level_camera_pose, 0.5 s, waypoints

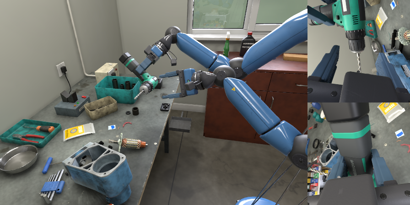R -80 334 840, -71 57 -42, -11 50 86, 46. L 27 352 712, -88 31 37, 10 87 -48, 70. Camera 1456, -2 51 86, 100 5 0
R480583460429557458489550586046 L507588428412531537510587452070

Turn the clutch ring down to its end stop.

R482593462422559478517554583036 L507590422427557538538580453070
